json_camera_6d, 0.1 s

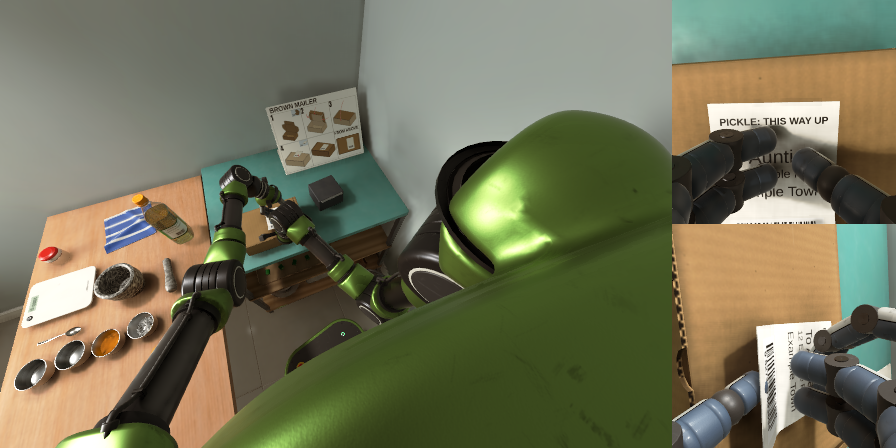R -226 1 868, -46 -19 87, -26 -91 -33, 13, tips 0 -18 146, 12 12 146, -12 12 146. L -241 -47 910, -1 45 90, 97 -20 11, 8, tips 0 13 145, 12 -13 146, -12 -10 145. Base. Camera 1655, 0 -50 -86
{"right": {"position": [-0.226, 0.001, 0.868], "rotation": [-0.849, 0.377, -0.370, -0.257, -0.907, -0.335], "gripper": 0.013, "thumb": [0.000, -0.018, 0.146], "index": [0.012, 0.012, 0.146], "middle": [-0.012, 0.012, 0.146]}, "left": {"position": [-0.241, -0.047, 0.910], "rotation": [-0.226, -0.873, 0.432, 0.974, -0.197, 0.112], "gripper": 0.008, "thumb": [0.000, 0.013, 0.145], "index": [0.012, -0.013, 0.146], "middle": [-0.012, -0.010, 0.145]}, "base": [0.000, 0.000, 0.000]}

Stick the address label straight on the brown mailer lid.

{"right": {"position": [-0.223, 0.007, 0.864], "rotation": [-0.848, 0.377, -0.372, -0.257, -0.907, -0.332], "gripper": 0.015, "thumb": [0.000, -0.017, 0.145], "index": [0.012, 0.014, 0.147], "middle": [-0.012, 0.014, 0.146]}, "left": {"position": [-0.241, -0.043, 0.916], "rotation": [-0.227, -0.875, 0.428, 0.974, -0.197, 0.114], "gripper": 0.011, "thumb": [0.000, 0.014, 0.146], "index": [0.012, -0.013, 0.147], "middle": [-0.012, -0.014, 0.148]}, "base": [0.000, 0.000, 0.000]}
